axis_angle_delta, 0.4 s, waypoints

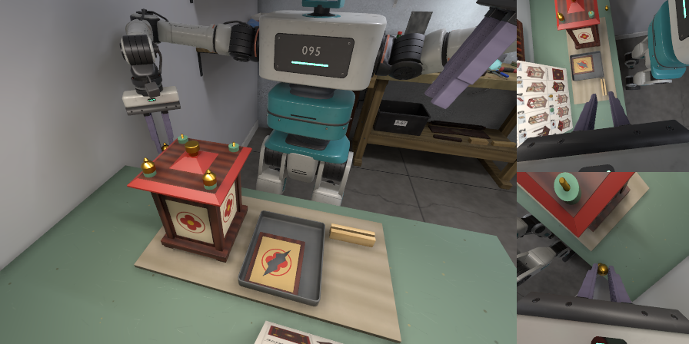R 383 -348 170, 0 0 -100, 66 -75 0, 25. L 374 258 409, 3 -31 -95, -99 -11 0, 28. Base. Camera 840 122 552, -73 -28 -62, -37 93 1

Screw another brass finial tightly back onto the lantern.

right position: 0.5 3.2 7.7; rotation: -0.01 0.00 1.00 52.7; gripper: 1.9
left position: 0.0 0.0 0.0
base: 0.0 0.0 0.0
